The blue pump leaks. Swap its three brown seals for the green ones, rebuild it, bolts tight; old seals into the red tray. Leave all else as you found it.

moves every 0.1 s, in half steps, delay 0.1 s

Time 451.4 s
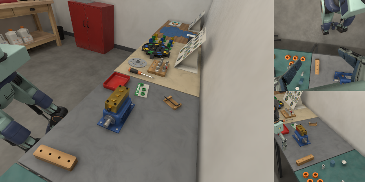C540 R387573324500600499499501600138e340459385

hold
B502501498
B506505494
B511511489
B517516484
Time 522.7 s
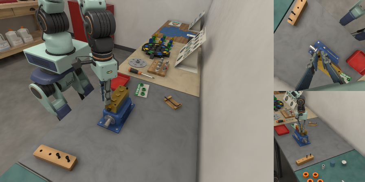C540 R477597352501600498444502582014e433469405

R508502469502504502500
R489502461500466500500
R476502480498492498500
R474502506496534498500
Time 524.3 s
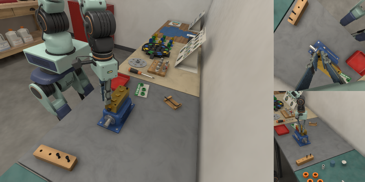C540 R476597352501600498440503580015e434468405

hold
hold
R504502504504528502500
R513502485506550502500
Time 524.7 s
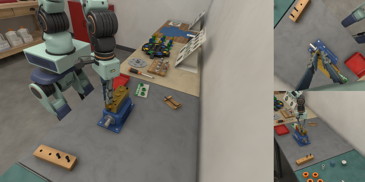C540 R477597353501600498439502579015e434468405

R506502470504510502500
R489502463500466500500
R476502480498492498500
R472502504498532500500
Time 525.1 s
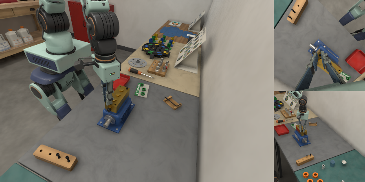C540 R477597351500600501443499582015e436470402

R492502527498506500500
R513502535498466500500
R523502516502492502500
R522502494504532502500e530514496
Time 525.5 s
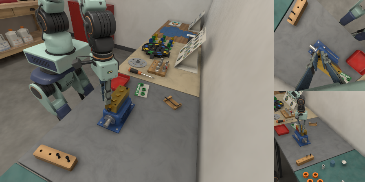C540 R477597352501600499443502582014e434468405

R504502470502504502500
R489500463500464500500
R476502480498492498500
R476502506496534498500
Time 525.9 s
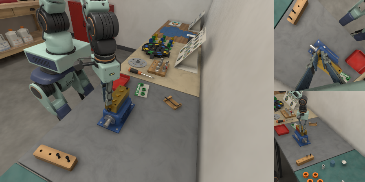C540 R477597351499600501443499582015e437470403

R496502528498506500500
R514500533500464500500
R521502513502492502500
R517502491502530502500
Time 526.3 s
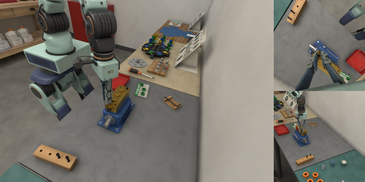C540 R477597353501600499443502582014e434469405

R504500470502504502500
R487500463500466500500
R475502482498494498500
R478502508496532498500
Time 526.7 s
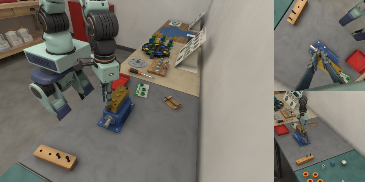C540 R476597350499600501443499582014e436470402

R494502527498506500500
R508500529500462500500
R511500513502474502500
R508500499502508502492
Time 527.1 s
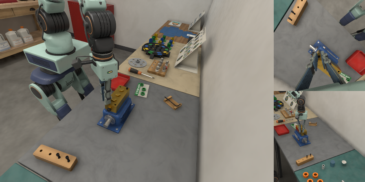C540 R476597352501600499444502583015e434469405

R506500496502516502500
hold
hold
hold
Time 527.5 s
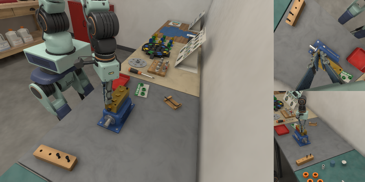C540 R477597352500600500448500585008e436470404

R500500500500500500497
hold
hold
R500496500500466498500
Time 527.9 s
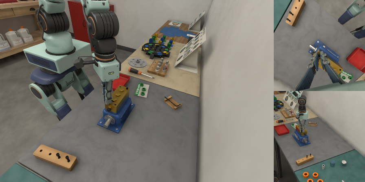C540 R477597352500600500448500585008e436470404

R500494500500438498500
R500494500500456500500
R500496498500484500500
R502496500
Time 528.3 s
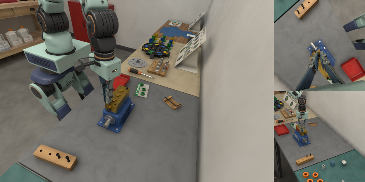C540 R477596352500600500425500566008e434469403

R500492500
R500480500
R500464500
R500450500
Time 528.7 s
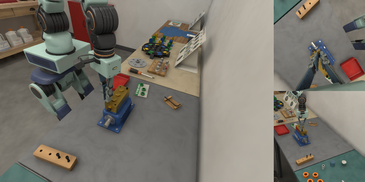C540 R477593351501600500425501566008e432468404

R498444498
R487452487
R470468472
R448496450
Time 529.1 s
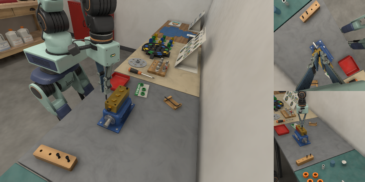C540 R475582350501600500425501566008e427465408

R433518429
R424536419
R420546418
R418550420e508526443
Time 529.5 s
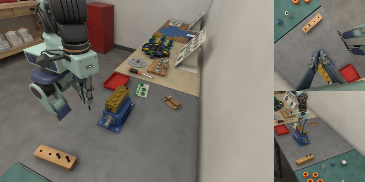C540 R460586334500600500425500566008e426467401

R420552420
R422552423
R424550423
R439548438
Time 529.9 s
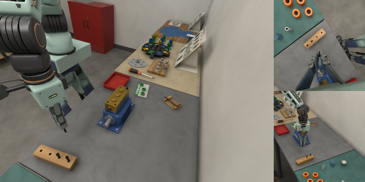C540 R442598317500600501425500566008e427474387

R455550455
R474548474
R491540489
R498524496
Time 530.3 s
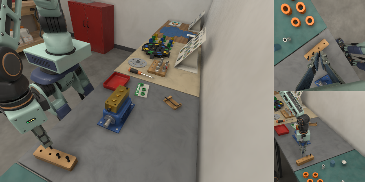C540 R434609308500600500425500566008e425481375

hold
hold
hold
R494504494
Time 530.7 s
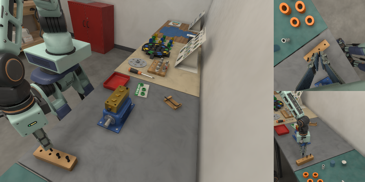C540 R434610308500600500425500566008e425482374

R489510489
R491516491
R498520496
R500526500
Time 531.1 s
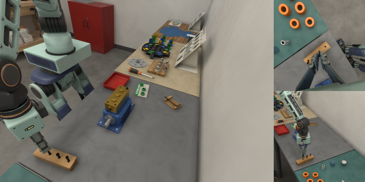C540 R432613306500600500425500566008e425484372

R500530502
R500524500
R500518500
R500510500
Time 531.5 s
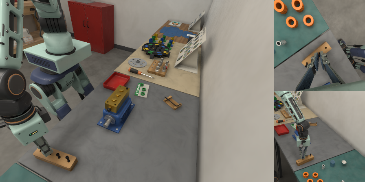C540 R432619307500600500425500566008e425487369

hold
hold
R500502500500500500505
hold
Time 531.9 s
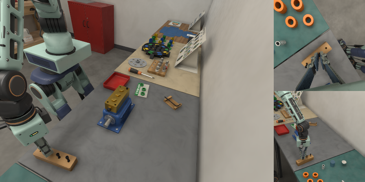C540 R432619307500600500425500566009e425487369

hold
hold
R500496500
R500486500
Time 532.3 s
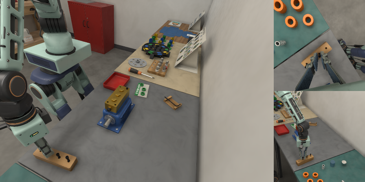C540 R432620307500600500425500566013e425487369

R506472506
R522458522500502500500
R539448543500506500500
R557444562502508500500
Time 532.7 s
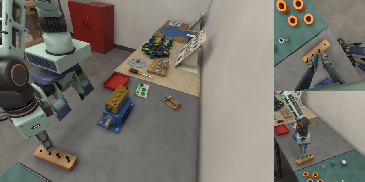C540 R435612310500600500426501567013e425484373

R569446573502508502500e525460572
R574448577500508502500e523462575
R576448579502510500500e513464571
R574450579502510500500
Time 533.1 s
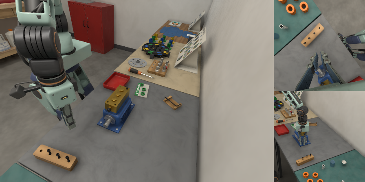C540 R451600326500600499430501572013e430474388

R576458581502510500500
R578470583502510500500
R580484584502510500500
R584494586502510500500
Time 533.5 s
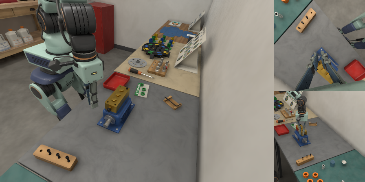C540 R468592344500600500436500577013e431468402

R580498586500510500500
R583500588500510500500
R582500586502510500500
R578500581502510500500
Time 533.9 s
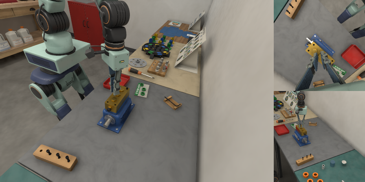C540 R486591363500600499442501582013e435467410

R569502573502510500500
R552508554500508500500
R532510532
R515504513
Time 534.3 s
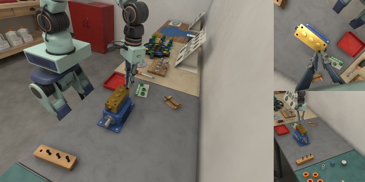C540 R500593377499600499448500585013e440469415

R502500504502500498500
hold
R500500498
hold
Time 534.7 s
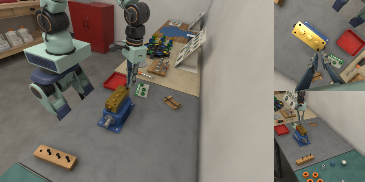C540 R500593378500600500448500585013e441469415

R494504496
R483508491
R483514489
R492522495
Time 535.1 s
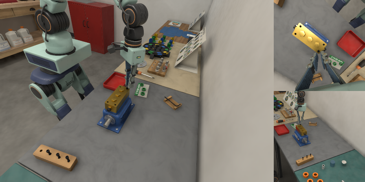C540 R499594377500600500448500585013e441469415

R504520496500510500500
R516510495500524500500
R509502485500506500500
R496502470500464498500
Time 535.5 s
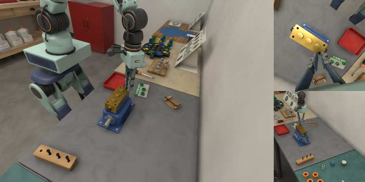C540 R499597376499600501456499590014e443471414

R482502475498474498500
R474502496496524498500
R483502519498522500500
R501502540500474500500e495494518
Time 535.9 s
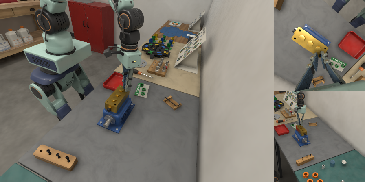C540 R495597375500600500454500589014e441470413

R520502527500476500500
R526502502502522502500
R514502477502522502500
R497500460502476500500
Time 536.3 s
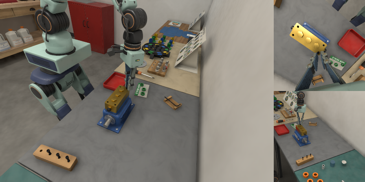C540 R499597377500600499451501587013e443470415

R480500473500476500500
R471502494498524498500
R483502521498522498500
R503502540498474500500
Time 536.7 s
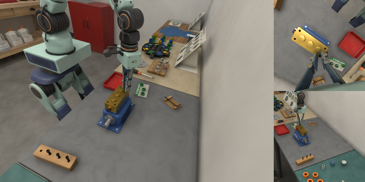C540 R495597375500600501454500589014e441470414

R520502527500476502500
R526502502502522502500
R514502477502522502500
R497500460502474500500
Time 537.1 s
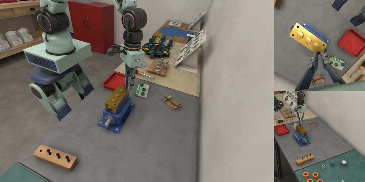C540 R499597376500600499454501589014e443470415

R480502473500476498500
R471502494498524498500
R481502519498522498500
R501502540498474500500
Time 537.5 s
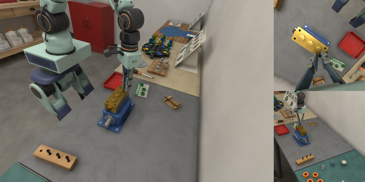C540 R495597375500600501454500589014e442470413

R520502527500476502500
R528502502504522502500
R514502477504522502500
R495500460500474500500
